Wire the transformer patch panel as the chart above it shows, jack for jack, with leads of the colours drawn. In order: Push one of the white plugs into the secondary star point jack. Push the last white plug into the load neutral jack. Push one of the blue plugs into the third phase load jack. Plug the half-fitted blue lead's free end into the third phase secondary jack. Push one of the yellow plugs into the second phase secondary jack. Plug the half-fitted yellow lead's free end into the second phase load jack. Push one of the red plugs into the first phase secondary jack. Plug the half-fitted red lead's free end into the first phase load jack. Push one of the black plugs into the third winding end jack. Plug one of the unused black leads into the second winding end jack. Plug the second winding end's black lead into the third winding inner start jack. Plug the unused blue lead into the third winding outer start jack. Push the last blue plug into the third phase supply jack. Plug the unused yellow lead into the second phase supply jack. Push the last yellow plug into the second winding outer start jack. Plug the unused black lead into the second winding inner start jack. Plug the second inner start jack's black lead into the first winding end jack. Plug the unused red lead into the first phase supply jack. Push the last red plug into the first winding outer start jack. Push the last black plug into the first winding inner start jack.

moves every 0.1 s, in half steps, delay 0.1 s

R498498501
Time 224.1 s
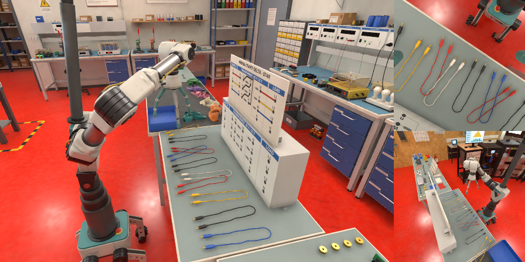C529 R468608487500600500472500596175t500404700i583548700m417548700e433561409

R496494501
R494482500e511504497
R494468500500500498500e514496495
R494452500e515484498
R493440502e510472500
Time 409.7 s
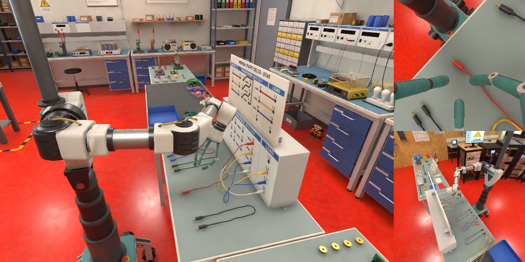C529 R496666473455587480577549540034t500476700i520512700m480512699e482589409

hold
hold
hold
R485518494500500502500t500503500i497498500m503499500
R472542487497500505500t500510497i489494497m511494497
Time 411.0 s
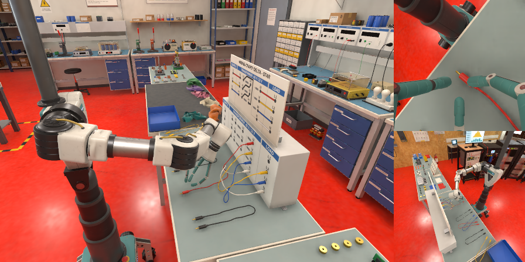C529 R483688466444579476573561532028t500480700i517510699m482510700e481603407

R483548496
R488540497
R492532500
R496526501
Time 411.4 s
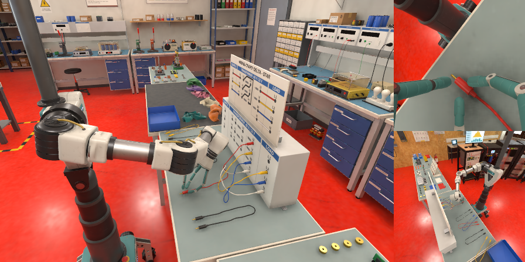C529 R480697465443579475572562532028t500480700i517510699m482510700e480608407

R498516501
hold
hold
Ri501504501
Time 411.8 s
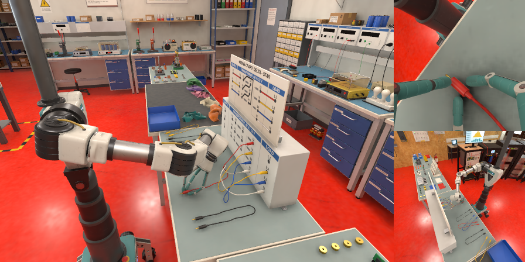C529 R480700465444579475572562532026t500480700i517507699m482507699e479610408

Rm500504501
Ri501505501m500505501
Ri474488490m526488490
Ri474487489m527488489
Ri479489491
Ri481498493m519498493
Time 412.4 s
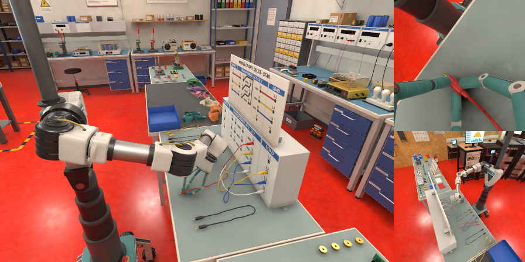C529 R480701465444579475572562532015t500479700i510499696m490500696e479610408

Ri482501494m518500494
Rt500499500
Rt500501500
hold
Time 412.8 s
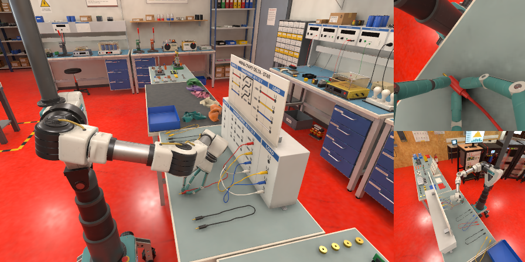C529 R480701465444579475572562532015t500479700i510501696m490501696e479610408

hold
hold
R500478500501500496500
R505456497504498493500
R514430493508496485500
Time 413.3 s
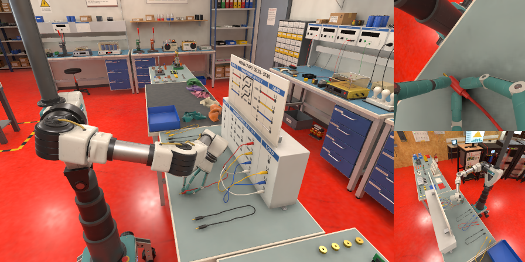C529 R480701465444579475572561532015t500480700i510501696m490501696e479610407

R525414490515492475500e516434434
R541402485520486462500
R554394481528478447500
R566390473531470435500
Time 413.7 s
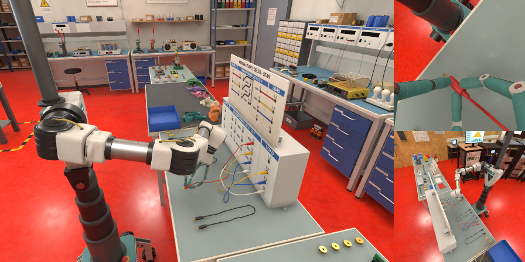C529 R485689463455587479578550539015t500480700i510501696m490501696e482600398

R578390470533460426500
R584392467532442423500
R586400468527422426500e473446384
R583412471513404433500e471456400
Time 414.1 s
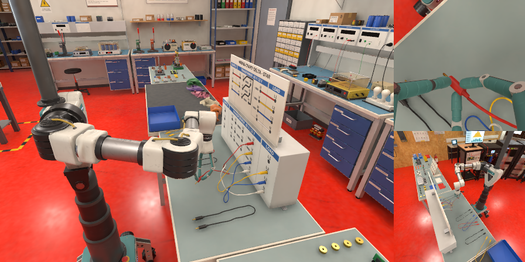C529 R500673459496599491579509561015t500480700i510501696m490501696e481587378

R579424474500394442500e471462417
R571436479483388451500
R567446480473386458500
R560456482462384464500
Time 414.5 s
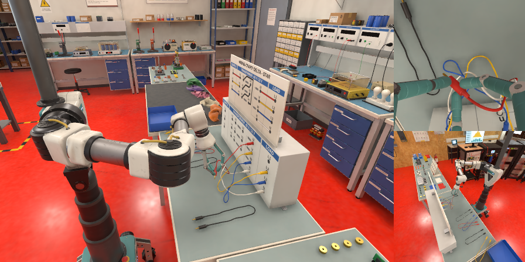C529 R516659455532595503532486594015t500480700i510501696m490501696e476580364

R558462483455386466500e485472468
R553464484450386469500e484468471
R553468486446388470500e487468478
R555470487441390471500e488468481
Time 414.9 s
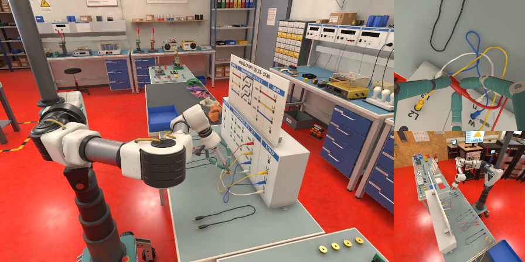C529 R527653452546588508467508594015t500480700i510501696m490501696e474576358

R559472488439392470500e490466489
R565476489437394470500
R570478491437398470500
R576484494441410473500
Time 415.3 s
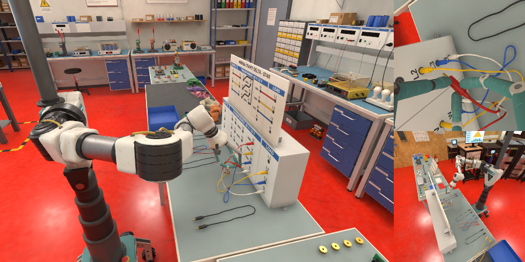C529 R538648450554583511425542551015t500480700i510501696m490501696e472570357

R577488499448424477500
R573496504459442482500
R566500506470458486500
R558504508482472489500
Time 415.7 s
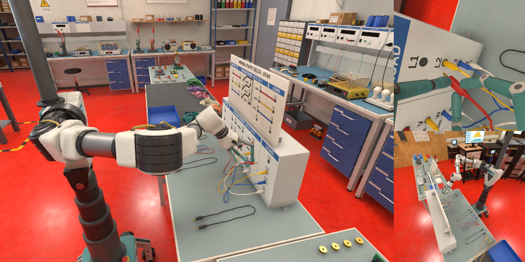C529 R551646450560579513420560498015t500480700i510502696m490501696e473567359

R547504510489484493500
R529504507
hold
hold
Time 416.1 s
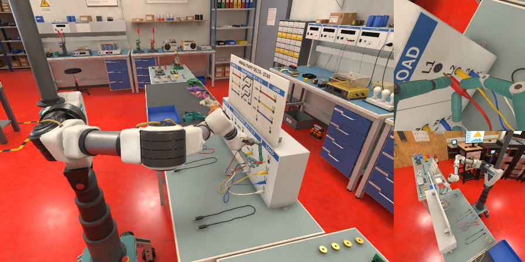C529 R560647451561578514424563483015t500480700i510502696m490501696e474567362

hold
hold
R504496501499494504500
R508494500498490508500
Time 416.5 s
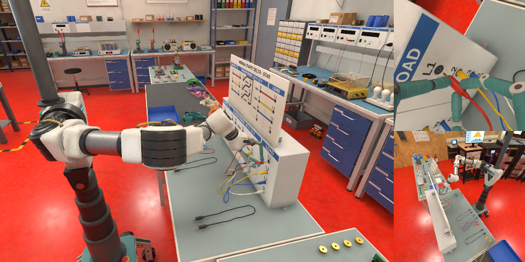C529 R561647451561578514424563483015t500480700i510502696m490501696e475567363

R512492501498490508500e500484508
R512492503
R511494505
R513494505
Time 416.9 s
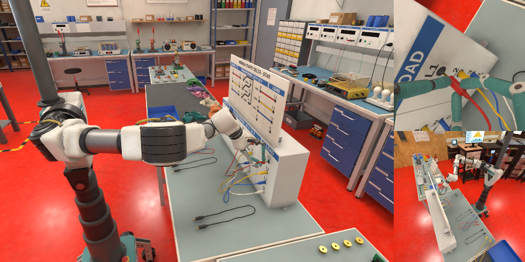C529 R563647451558580516423560479015t500480700i510502696m490501696e475565364

R513496505
R513496505
R515496506
R515494506
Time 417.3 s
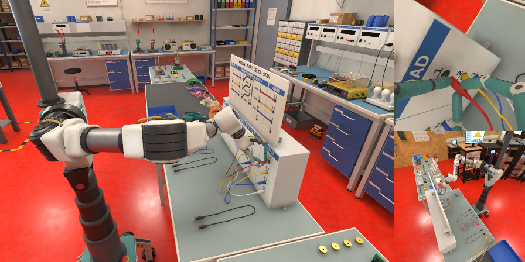C529 R565647452557580516423560479015t500480700i510503696m489503696e475565365

R513496505
hold
hold
hold
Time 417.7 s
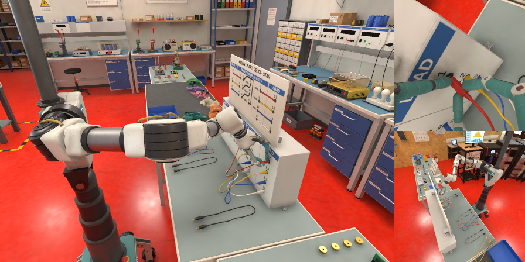C529 R567647452557580516423559479016t500480700i510505696m489504697e476565367

R500500500504502483500t500502500i504503503m497504503
R498502500507502463500t500509497i495498499m506499499
R494508499514504446500t500519493i482489492m519490492
R488510499516502436500t500522491i474484487m528484486
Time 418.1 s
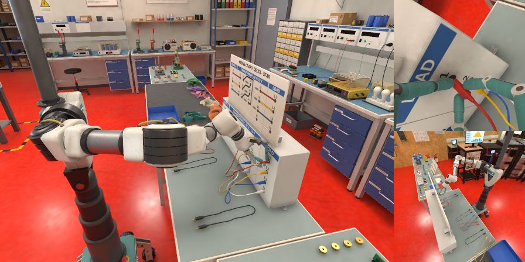C529 R568647452566573517429568480013t500487697i510506697m488506698e475568365

R482510500519502431500t500492504i506504503m497504502
R475514500520502429500t500484507i508508505m495508504
R466518498520502429500t500484506i509509505m495509504
R457520498519502431500t500497501i503503502m497506502e487610493
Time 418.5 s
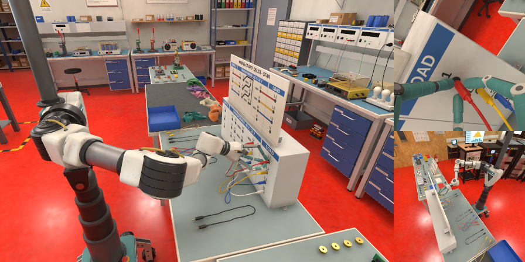C529 R567647452588543521459590489021t500483700i514508700m485508700e474584357

R457516498516502436500t500502499i499499499m500501500
R461514500514500446500t500503499m501498499
R473510501509500463500
R483504502
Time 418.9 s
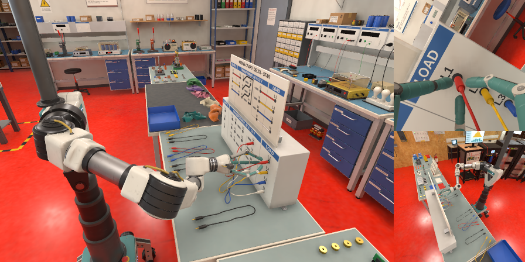C529 R562648451597509521491600497022t500483700i515509700m485509700e472600357

hold
hold
hold
Rt500503500i497498500m503498500
R498498500t500506500i495497500m505497500
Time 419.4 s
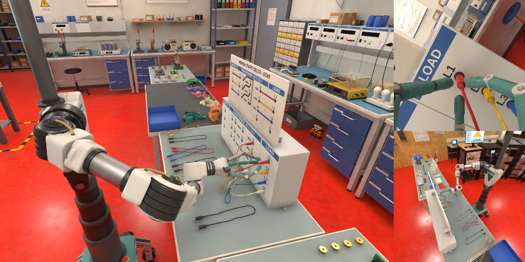C529 R561648451598504522497600499021t500483700i514509700m485509700e472604358

R498500500m505497500
Rt500506500i495497500m505497500
R502496500t500506500i495497500m505497500
R505490503t500506500i495497500m505497500
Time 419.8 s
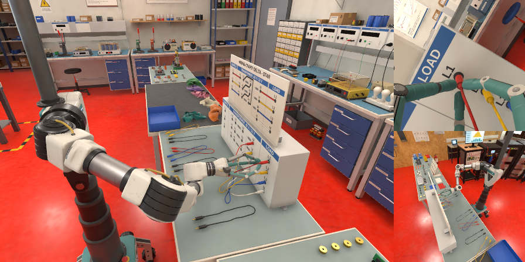C529 R561648451598504522497600499008t500490700i509505700m491505700e472604358

R512490503t500501499i498499499m503499499
R517492504t500506498i491495497m509495497
R522494503t500510496i486492494m515492494
R524494504t500512496i483491493m518490493
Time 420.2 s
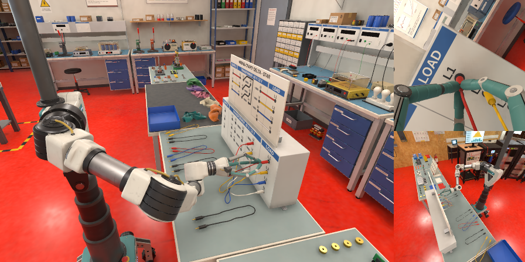C529 R562648451598504522497600499003t500495699i508504700m492504700e472603358

R528494503
R533494502
R528496503
hold
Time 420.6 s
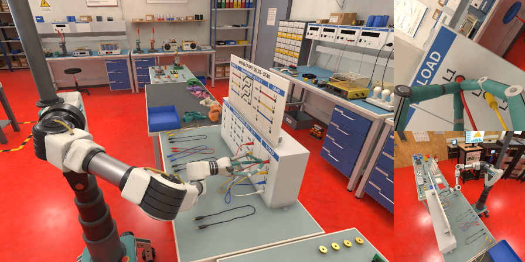C529 R564647451597504522496600499002t500496699i507504700m492504700e472603359

hold
hold
R515494500t500508497i486493495m515492494
R504494499t500497499i497499498m504499497
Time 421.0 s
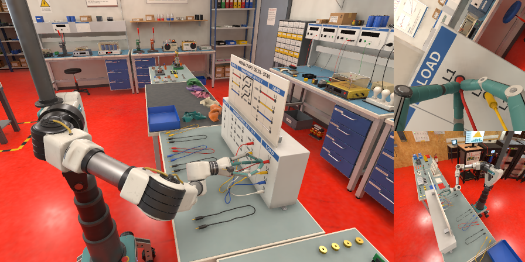C529 R564647451597504522496600499002t500496699i507504699m492504700e472603359

R491492496t500485500i509506499m492506499
R473490493500500500500t500482501i513508500m488508500e493488480
R451484488499500504500t500486501i513508501m488508501
R433474487498500510500i506503501m494504501
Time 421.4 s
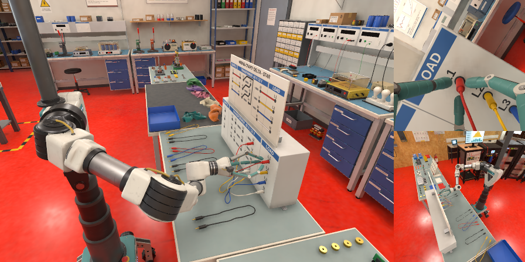C529 R563647450597504522496600499028t500479699i517510699m482510699e472603358

R421458486497500522500t500499500m499501500
R414446489500502535500
R412446499506508557500
R410458513514514578500
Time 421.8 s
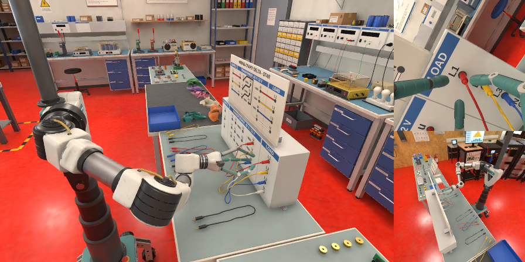C529 R550642448596518521482598498035t500476699i521512700m479512699e469598351

R417478527518520593500
R423496534521528598500
R429508538520536600500
R432518543519550604500
